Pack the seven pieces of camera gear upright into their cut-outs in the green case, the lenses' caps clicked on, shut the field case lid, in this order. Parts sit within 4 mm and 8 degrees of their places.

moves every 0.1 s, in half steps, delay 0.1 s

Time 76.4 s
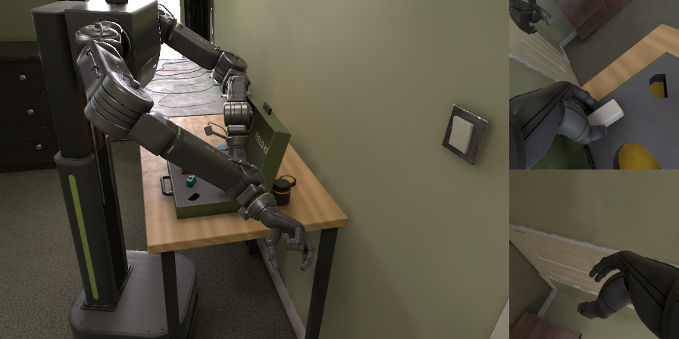C529 R525638405504557418600499503043t512511605i520568605m506567606r491534555l482532549e442565426 L492651500487597519471477593018t512476604i520445605m505445605r491464547l482465542e484593587

L496502502
L496508502
hold
hold
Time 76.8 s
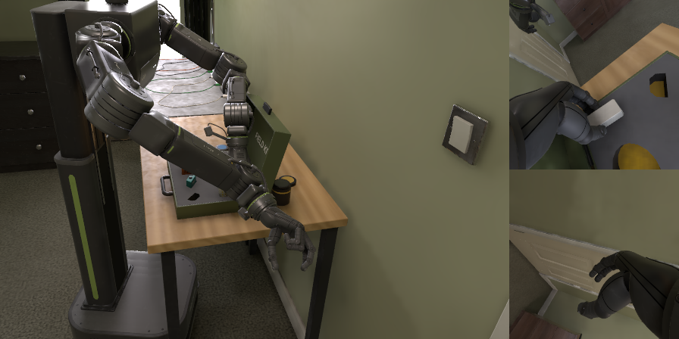C529 R525638405504557418600499503043t512511605i520568605m506567606r491534555l482532549e442565426 L492652500487597519471477593018t512476604i520445605m505445605r491464547l482465542e483593587

L496502502
hold
hold
Lt501492498i499505499m500505498
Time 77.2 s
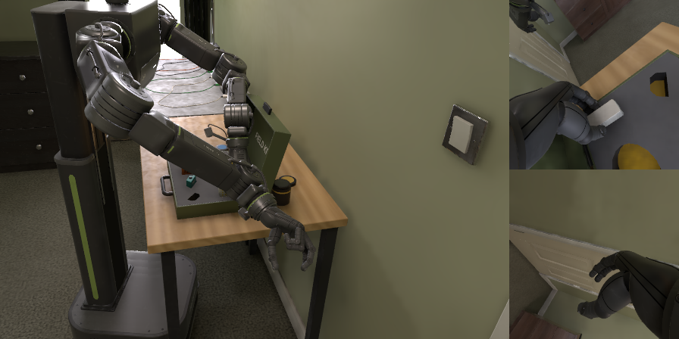C529 R525638405504557418600499503043t512511605i520568605m506567606r491534555l482532549e442565426 L492652500487597519471478593018t512476604i520445605m505445605r491464547l482465542e483593587

Lt501500500i500500501m500501500
Lt500501500i500499500m500499500
Lt500501500i500499500m500499500
Lt500502500i500498499m500498500
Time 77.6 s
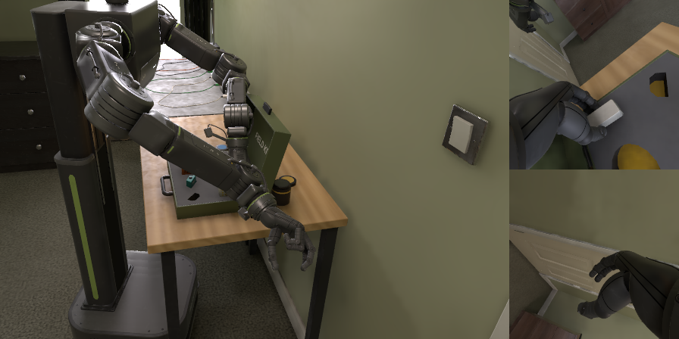C529 R525638405504557418600499503043t512511605i520568605m506567606r491534555l482532549e442565426 L491652500487597519471477593022t512478604i520444606m505443605r491464547l482465542e483593587

Lt500503500i500497500m500497500
Lt501507500i500493500m500493500r500501503l500501503
hold
Lt501505500r500501506l500501505
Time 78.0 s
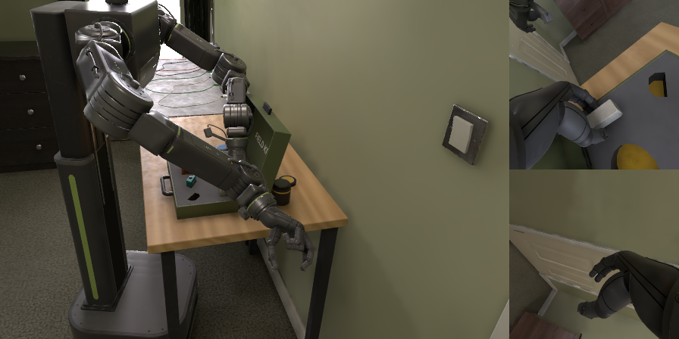C529 R525638405504557418600499503043t512511605i520568605m506567606r491534555l482532549e442565426 L491652500487597519471477593032t512482604i520438605m505438606r492465548l482466544e483593587

Lr500500504l500501502
Lr500500502l500500501
Lr500500502l501500501
hold
L498496503
L498486503r500500501l500500501
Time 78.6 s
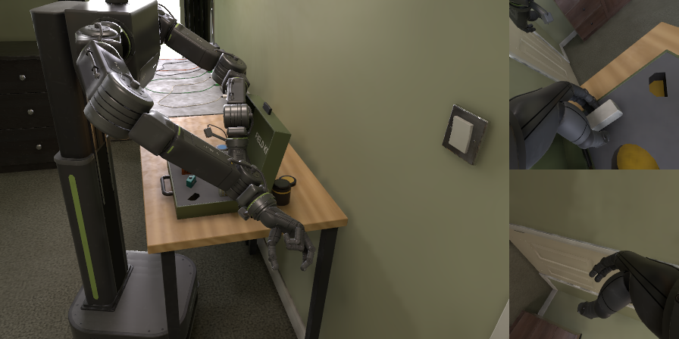C529 R525638405504557418600499503043t512511605i520568605m506567606r491534555l482532549e442565426 L491652500487597519471477593037t513486604i520436605m505435606r492466554l482467548e483593587

L498468503l500500501
L496448507l500500501
L493430514499500502500r500501501l500500501
L485420538498498503500
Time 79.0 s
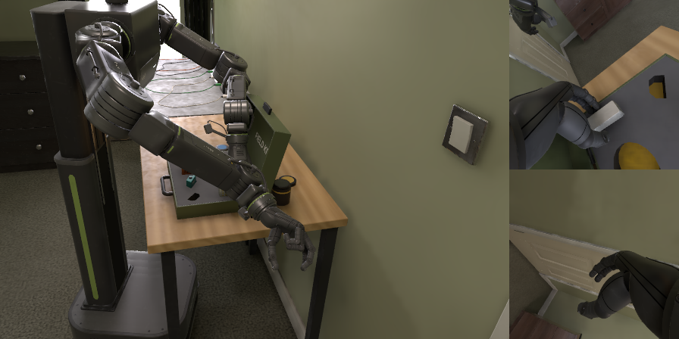C529 R525638405504557418600499503043t512511605i520568605m506567606r491534555l482532549e442565426 L491648500487597519471478593037t513486604i520436605m505435606r492466555l482467549e484592588

L474416569496496507500
L462422597493494510500
L455428616491492513500e504480625
L452438624491492513500t500499500i500501500m500501500
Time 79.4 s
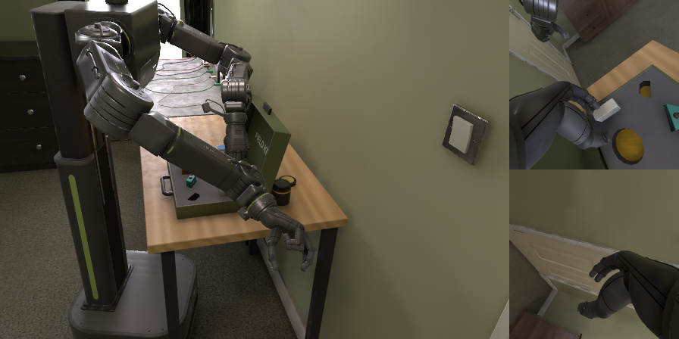C529 R525638405504557418600499503043t512511605i520568605m506567606r491534555l482532549e442565426 L488635509484597517469479593037t513486604i520436605m505435606r492466556l482467550e487588599

L449444629492492516500t500493499i500504499m500504499r500500499
L450452630492492516500t500498500i500502500m500503500r500499500
L449456632492492516500t500496500i500502500m500503500
L452460634491492518500t501490498i499506499m500505498r500500498l501500499
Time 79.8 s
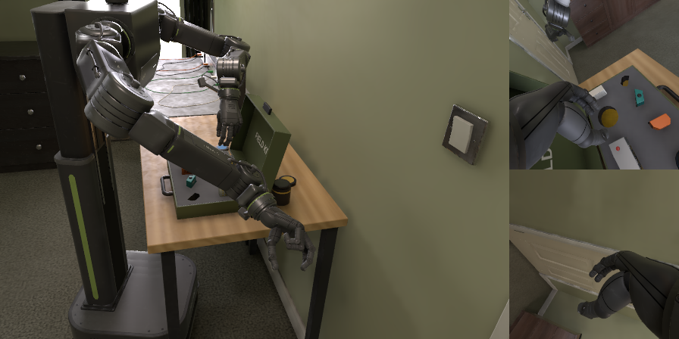C529 R525638405504557418600499503043t512511605i520568605m506567606r491534555l482532549e442565426 L481626529476597510467482592031t513482604i520439605m505438605r492466555l482467550e485585621

L456464639488492518500t500498500i500502500m500502500r500501500l500501500
L466470643486490522500t500503501i500499501m500499501r500500501
L474478645485490523500i501497501r500500501l500500501
L490490646480488527500i500498500
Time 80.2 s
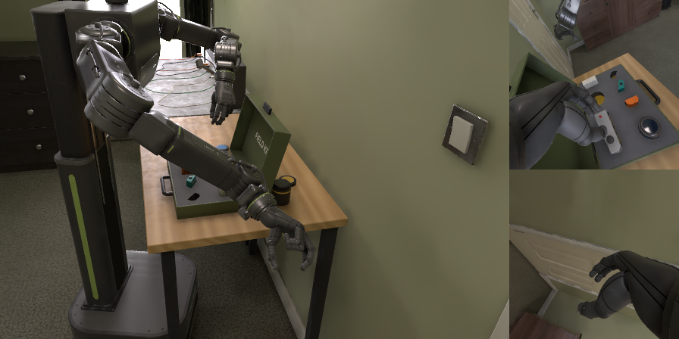C529 R525638405504557418600499503043t512511605i520568605m506567606r491534555l482532549e442565426 L474619551467594502463485592025t513479604i520441605m505440605r492466555l482467549e473582646

L508504644477486531500
L531522638474484533500
L552542628471482533500
L566564611471484533500
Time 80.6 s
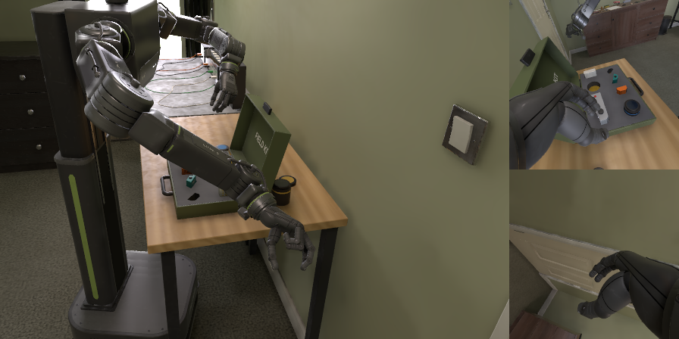C529 R524638405504557418600499503043t512511605i520568605m506567606r491534555l482532549e442565426 L474619574452587488459490591030t513482605i520439605m505439606r492466555l482467550e452576666

L575582593472484532500e489524498
L576600569475488527500e520546477
L574612544480490520500
L571616513484494513500
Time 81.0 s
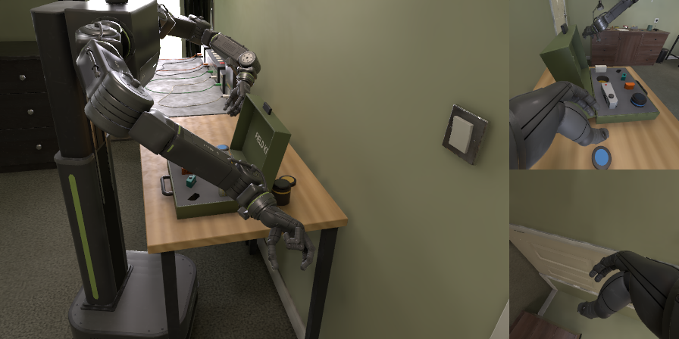C529 R525638405504557418600499503043t512511605i520568605m506567606r491534555l482532549e442565426 L486630590439573470452496588030t513482605i520439605m505439606r492466555l482467550e447579668

L570608481489494509500
L571586446492496509500
L572558413496498507500
L568528389497498505500
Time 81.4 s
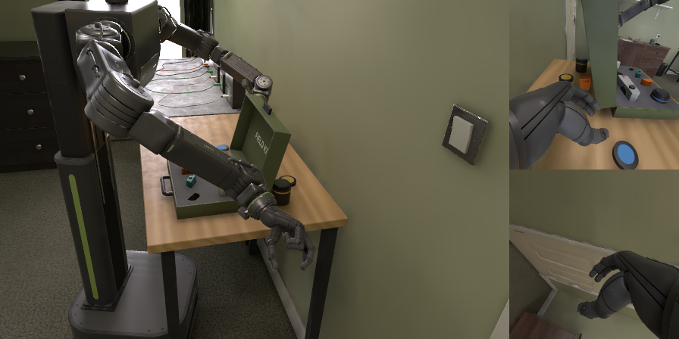C529 R525638406504557418600499503043t512511605i520568605m506567606r491534555l482532549e442565426 L498648589435565462449500586030t513482605i520439605m505439606r492466555l482467550e456591658

L564504374e574526405
L557486370497498501500e569514409
L551478371
L545478377
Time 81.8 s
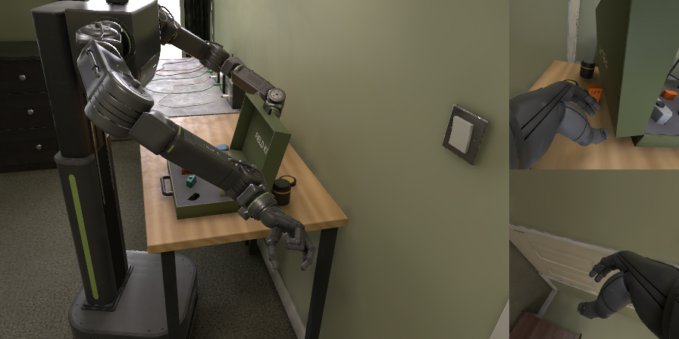C529 R525638405503557418600499503043t512511605i520568605m506567606r491534555l482532549e442565426 L509651570433562460448500586030t513482605i520439605m505439606r492466555l482467550e467598642

L540484385500500500500
L528496406
L514508435
L503514463498498499500
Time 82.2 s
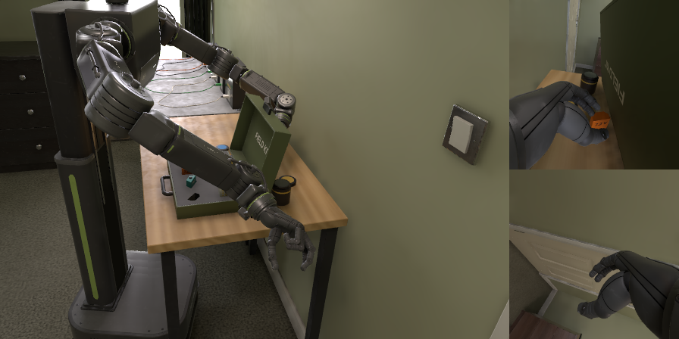C529 R525638405503557418600499503043t512511605i520568605m506567606r491534555l482532549e442565426 L516648549432561459449500586030t513482605i520439605m505439606r492466555l482467550e476599625

hold
hold
L497500501500500500500
hold
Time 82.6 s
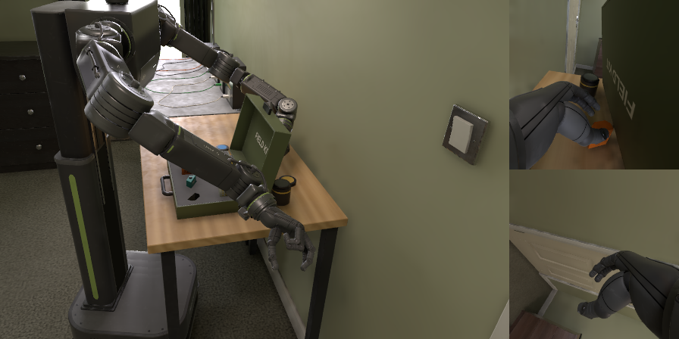C529 R525638405504557418600499503043t512511605i520568605m506567606r491534555l482532549e442565426 L516650546433561459448501585030t513482605i520439605m505439606r492466555l482467550e476600623

hold
L493512500
L488524497500502500500t500497500i500503500m500503500
L484536495t500496499i500501500m500502499
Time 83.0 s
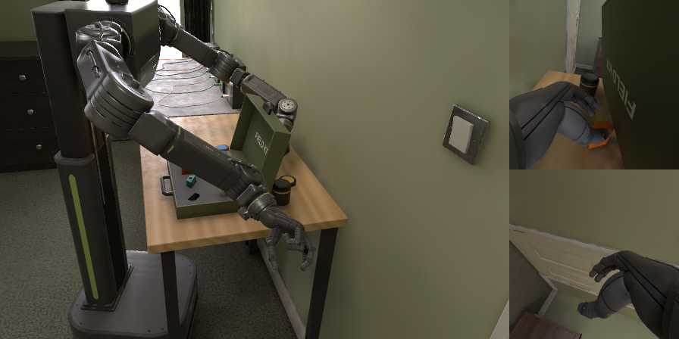C529 R525638405504557418600499503043t512511605i520568605m506567606r491534555l482532549e442565426 L516651546433561459448500585030t513482605i520439605m505439606r492466555l482467550e476600623

L486536493t500491498i500504499m500505498r500500498l500500499
L491526496t500498500i500501500m500501500r499500500l501500500
L493514500t500495499i500503499m500503499r500500499l500500499
Lt501491498i500505499m500505499r500500498l500500498
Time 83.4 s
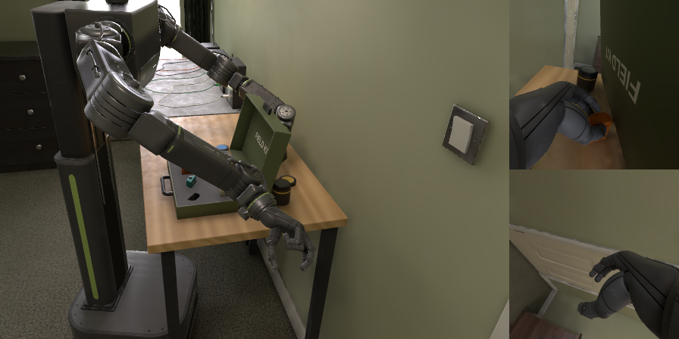C529 R525638405504557418600499503043t512511605i520568605m506567606r491534555l482532549e442565426 L514656545432561459449500586020t513476604i520442605m505443605r491466555l482467550e475603620

Lt500500501i500501501m500502501r500500501l500500501
Lt499504501i500497501m500499501
Lt500497499i499500500m500501499r500500501l500500501
Lt501488497i499506499m500506498r500500498l500500498
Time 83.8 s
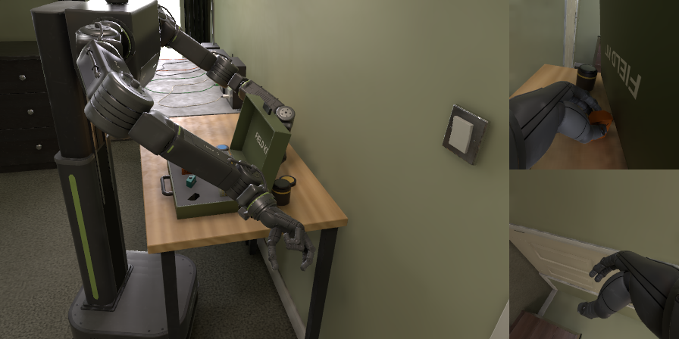C529 R525638405504557418600499503043t512511605i520568605m506567606r491534555l482532549e442565426 L514657545432561459449500586020t513476604i520442605m505444605r491466555l482467550e475604620

Lt501485495i500508498m500508497l501500498
Lt501487496i500507498r500500497l501500498
Ll501499498
Lr500500498
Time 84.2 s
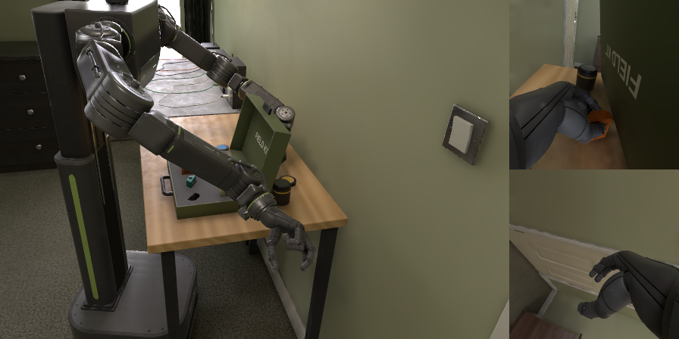C529 R525638405504557418600499503043t512511605i520568605m506567606r491534555l482532549e442565426 L514657545432561459449500586015t513473604i520445605m505445605r491466553l482467548e475604620

Lr500500498l500500498
Lr500500498l500500498
hold
L499490504r500499498l500500498
L503476509e509484511
L504466527
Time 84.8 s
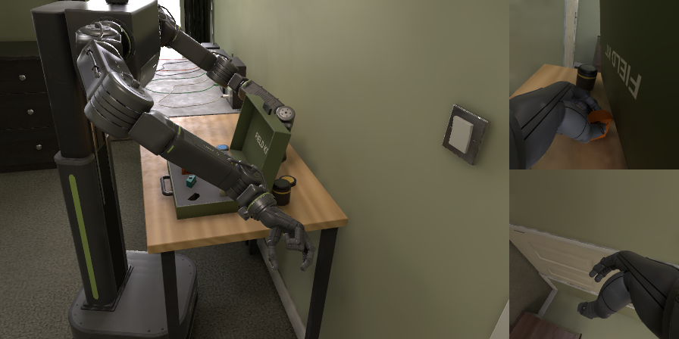C529 R525638405504557418600499503043t512511605i520568605m506567606r491534555l482532549e442565426 L514657545432561459449500586015t513473604i520445605m505445605r492466549l482466545e475603620

L499462549r500499499l500499499
L492472574
L483484592
L474500601
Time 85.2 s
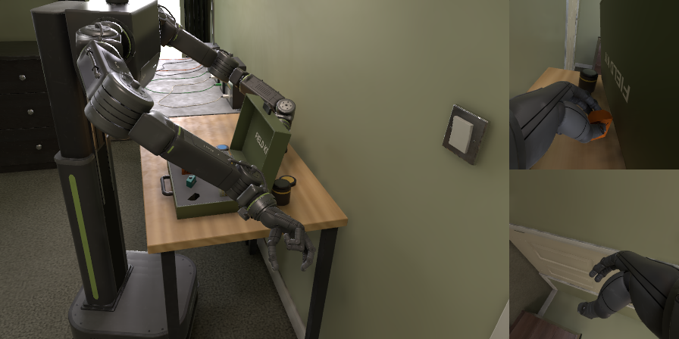C529 R525638405504557418600499503043t512511605i520568605m506567606r491534555l482532549e442565426 L514651553433562459449500586015t513473604i520445605m505445605r492465548l482465543e474600630

L468510606500500500500r500499499
L462518609e459492566
L455518612e455488568
L441508605500496500500
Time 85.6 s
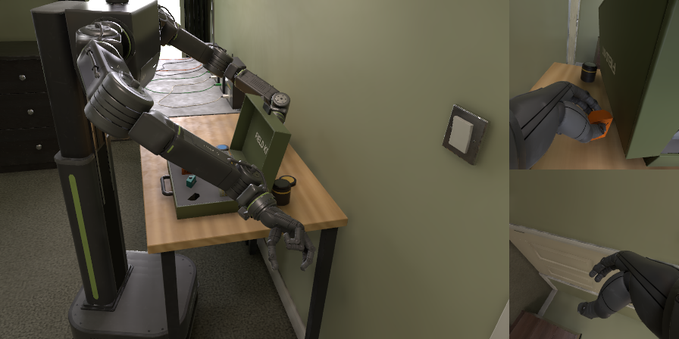C529 R525638405504557418600499503043t512511605i520568605m506567606r491534555l482532549e442565426 L510653568433562459448500586015t513473604i520445605m505445605r492464547l482465543e469599639

L424494594500492500500
L404476569500488500500
L390454536500486500500
L384440498499484502500
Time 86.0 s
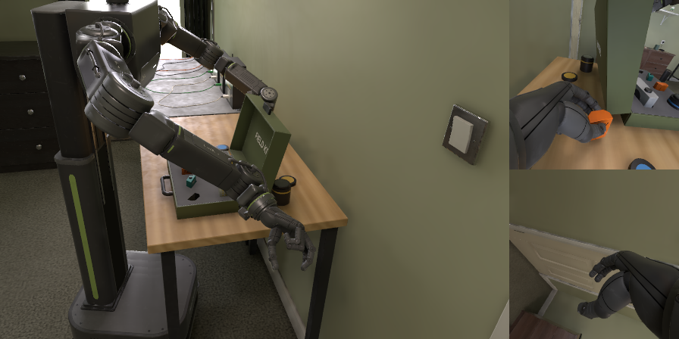C529 R525638405504557418600499503043t512511605i520568605m506567606r491534555l482532549e442565426 L500653584435562457445500584015t513473604i520445605m505445605r492464547l482465543e457596654

L385430467499482502500
L394430440499482502500e449446548
L404434417499482502500
L418442398499482502500
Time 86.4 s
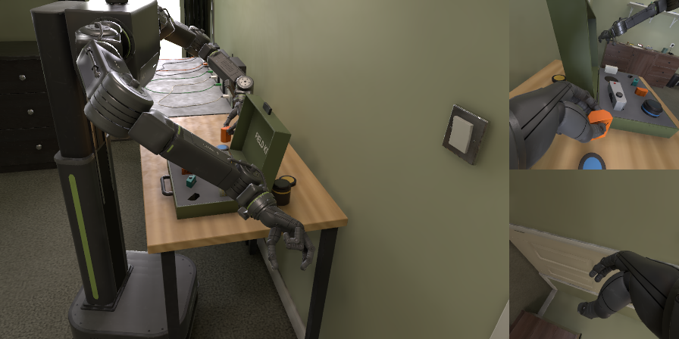C529 R524638405504556418600499503043t512511605i520568605m506567606r491534555l482532549e442565426 L481643581439563451437500578015t513473604i520445605m505445605r492464547l482465543e444587667

L430452384499484502500
L445460373499486502500
L457468366497488501500
L465476360497486501500
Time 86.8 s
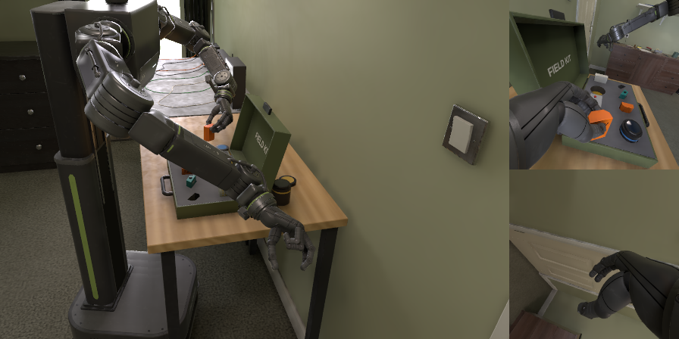C529 R524638405503557418600499503043t512511605i520568605m506567606r491534555l482532549e442565426 L469635564444563446430499571015t513473604i520445605m505445605r492464547l482465543e446585667

L474484358498484499500
L482490356498480499500
L491498357498478499500
L498504357498474499500
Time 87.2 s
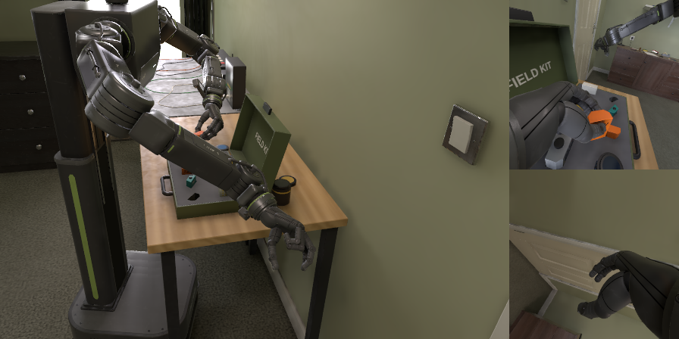C529 R525638405503557418600499503043t512511605i520568605m506567606r491534555l482532549e442565426 L464632541447562442425499566015t513473604i520445605m505445605r492464547l482465543e455597655

L504512359498472499500
L509518362501472498500
L510522368501472498500
L508528378501474498500
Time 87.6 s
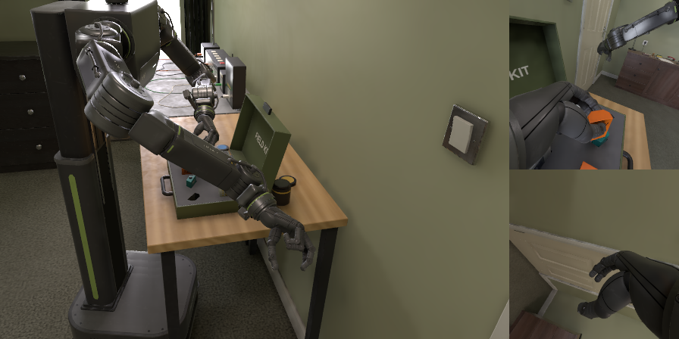C529 R525638405504557418600499503043t512511605i520568605m506567606r491534555l482532549e442565426 L464634517456561435417500556015t513473604i520445605m505445605r492464547l482465543e453617633

L507536392500476500500e461554378
L506544415500482500500e465538405
L503548445500488500500e471524438
L502540472501492498500e480514465
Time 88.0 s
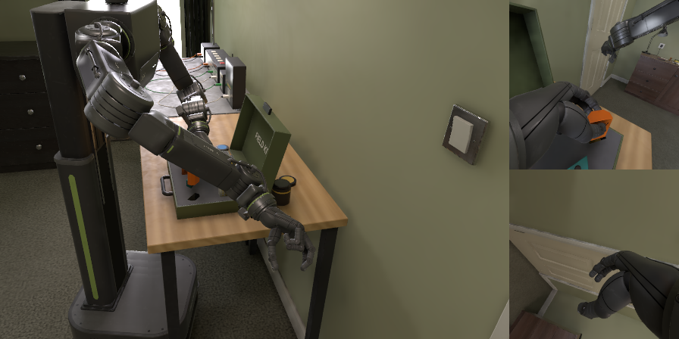C529 R524638405504557418600499503043t512511605i520568605m506567606r491534555l482532549e442565426 L466639498465561429410500545015t513473604i520445605m505445605r492464547l482465543e447627613

L499526490
hold
hold
hold
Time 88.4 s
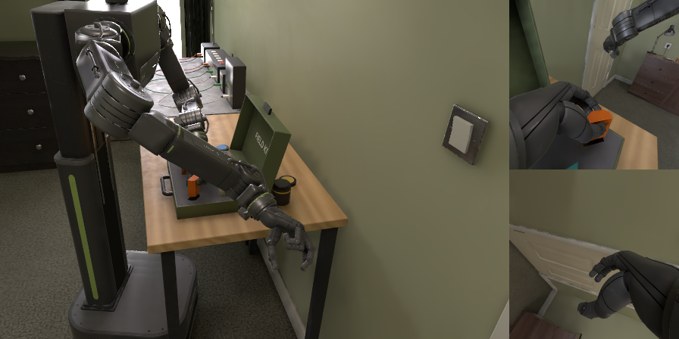C529 R525638405504557418600499503043t512511605i520568605m506567606r491534555l482532549e442565426 L466644494467562429409500541015t513473604i520445605m505445605r492464547l482465543e445629609

hold
L498502503498502499500
L498504503497504498500
L498506503497506498500
L498508503497506498500
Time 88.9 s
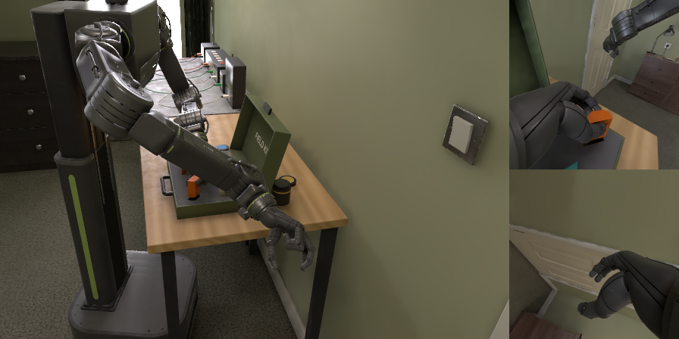C529 R525638405504557418600499503043t512511605i520568605m506567606r491534555l482532549e442565426 L466644494467562428409501542015t513473604i520445605m505445605r492464547l482465543e445629609

L498510503
L498510503
L499512502
L499516502
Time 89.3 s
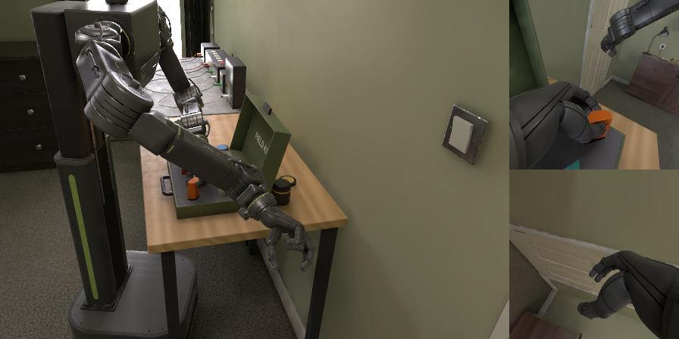C529 R525638405504557418600499503043t512511605i520568605m506567606r491534555l482532549e442565426 L466646494466561428410502545015t513473604i520445605m505445605r492464547l482465543e445629610

L499522502
L498526503
L496526502
L496528502
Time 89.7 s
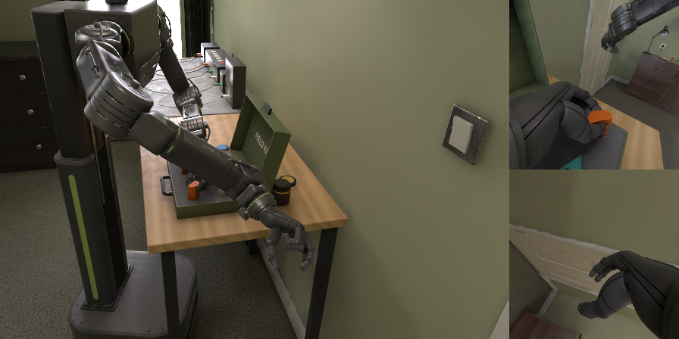C529 R525638405504557418600499503043t512511605i520568605m506567606r491534555l482532549e442565426 L466650494466561428411502545015t513473604i520445605m505445605r492464547l482465543e444629610

L497522501
L499518502
hold
hold
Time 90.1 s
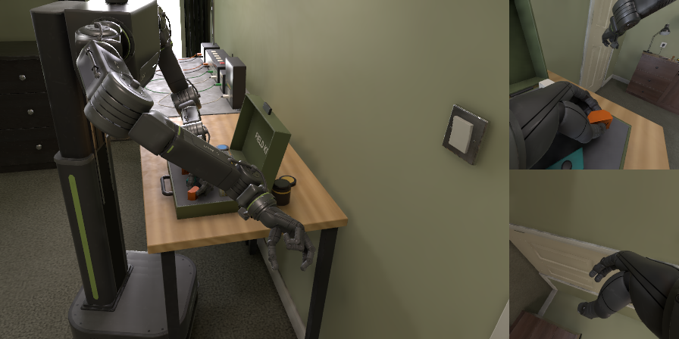C529 R525638405504557418600499503043t512511605i520568605m506567606r491534555l482532549e442565426 L466654494466561428410502545015t513473604i520445605m505445605r492464547l482465543e443629610

hold
R501490517504494501500t500497500i500502500m500503500 Lt501491497i499504499m500505498
R506482535509486501500t500492500i500508500m500508500 L499502502t500497499i500501499m500502499
R512470558515476503500t500488500i500512500m500512500 Lt500501500i500499500m500499500
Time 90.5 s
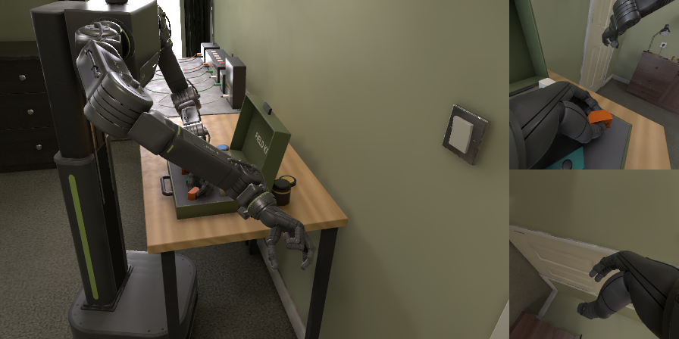C529 R525638406505558418600499505046t512510605i520569605m506569606r491534555l482532549e442565426 L466654494466561428410502545016t513474604i520445605m506446604r492464547l482465543e443629610

R516462578519468503500 L498496503t500501500m500498500
R520458590524462504500 L498478503t500501500i500498501m500497501
R523458596526458505500 L499458504501500498500t500502500i500497500m500497501
R525462600526458508500 L501438517505504496500i500497500m500497500
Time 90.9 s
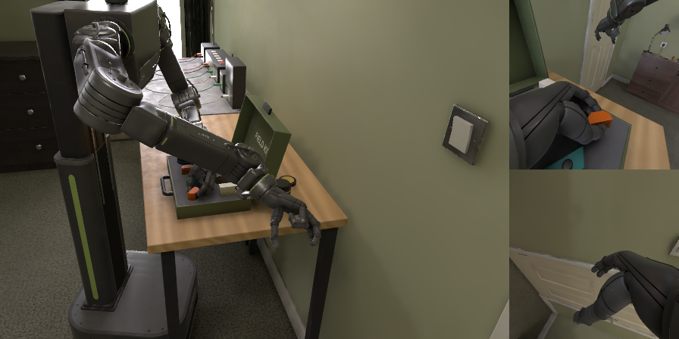C529 R528632419517566427597499522068t512499605i520580605m506580606r491534555l482532549e439562424 L466653495466561429410502544020t513476604i520443605m506443605r492464547l482465543e443629610

R526468603525458509500e509474504 L505428539511510495500t500504500i500499500r500500501l500500501e553470535
R529474605526458512500 L508434572518520490500i500499500r500501504l501502502e578448563
R531478609524458514500e532478514 L512446599524528485500t500503500r500501503l501501504
R533484610524458514500e539486521 L512464616529534481500i500499500r500501505l500501503
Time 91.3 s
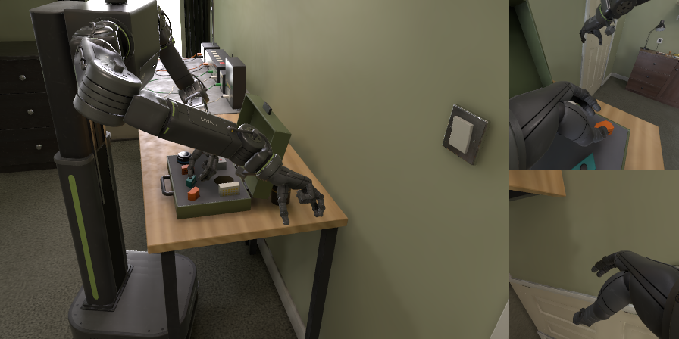C529 R534628436529577443589500545068t512499605i520580605m506580606r491534555l482532549e439559424 L467642502464567435413502550026t513479604i520441605m506441605r492465550l482467545e450626615

R533488613523458515500e548486525 L512476623532536480500m500499501
R534492611522458514500e558484531 L511488625531536478500t500501501r500500503l500500501
R536494612521458516500e564484537 L511494625530536477500l500500501
R536496612520460518500e571490545 L513500626529536474500r500500501l500500501
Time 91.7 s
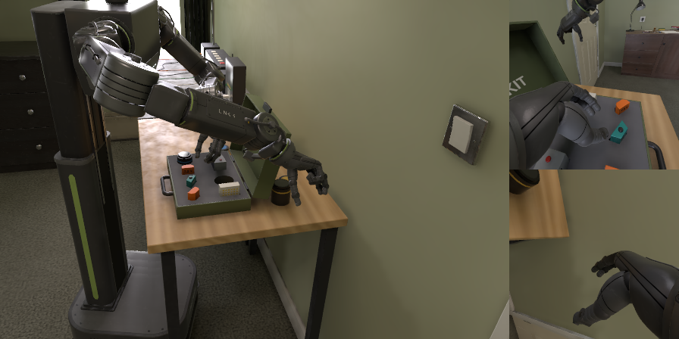C529 R540627454533586461576500565068t512499605i520580605m506580606r491534555l482532549e446556427 L469639522463581455425502566028t513481604i520440605m506440605r492465554l482467547e462612630

R532500612518460519500e567494547 L513502626529536474500l500500501
R526502606517460521500 L513504626528536473500r500501501l500500501
R519506601516458523500 L510506626526536472500l501500502
R512508594516458523500 L509506628523536469500
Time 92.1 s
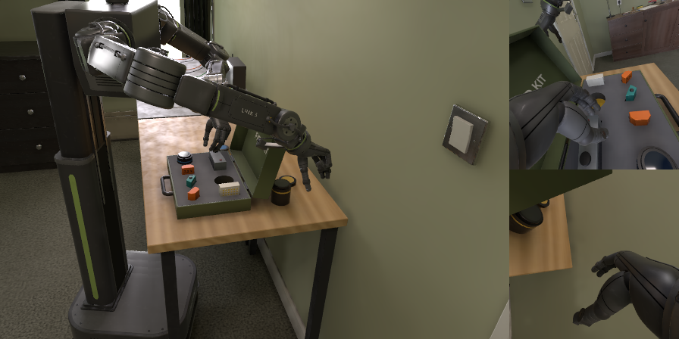C529 R546627472530593477560501580068t512499605i520580605m506580606r491534555l482532549e457555434 L472640543469592475440502580028t513481605i520440605m506440605r492466555l482467548e465597645

R505510590513458523500 L510508631523534469500
R495512583513458523500 L510508634521534468500
R490514577511458524500 L511508636518534469500
R481518569511458524500 L511506636515534469500
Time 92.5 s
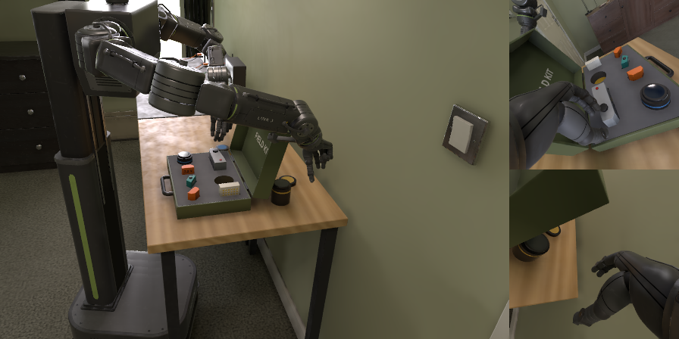C529 R547630489519598492536501593068t512499605i520580605m506580606r491534555l482532549e467563443 L475642567485599493459501591028t513481605i520440605m506440605r492466555l482467550e456582663

R476520561508458524500 L510506631513530473500
R469522554507458526500 L508504608510522478500
R465526549504460527500e536524557 L505504580507514486500
R460530546501460527500e537522560 L505502547
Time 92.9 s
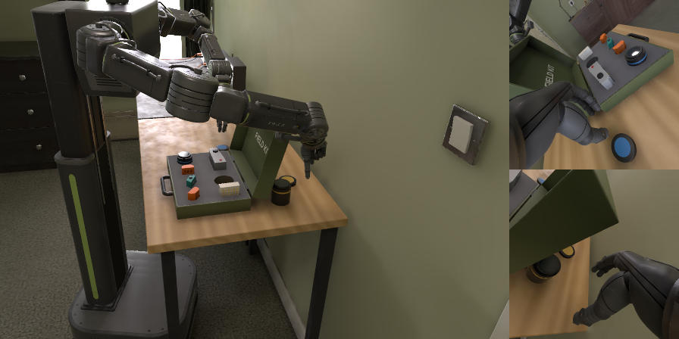C529 R542634499506600499513500599068t512499605i520580605m506580606r491534555l482532549e473568451 L477642586499600499472500596028t513481605i520440605m506440605r492466555l482467550e443572672

R457534544500460526500e538522563
R454542541500460526500
R453548539498462525500
R459550530498472518500
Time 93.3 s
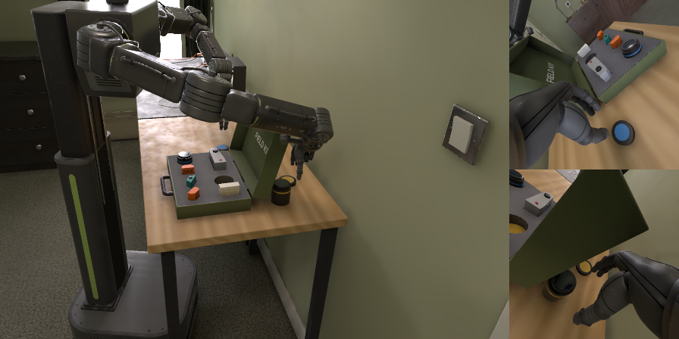C529 R536639505493600500493500600068t512499605i520580605m506580606r491534555l482532549e477571458 L478643589500600500473500596028t513481605i520440605m506440605r492466555l482467550e441571672

R467546517498482511500e514524538
R480530506498490506500
L497498498
R496504499
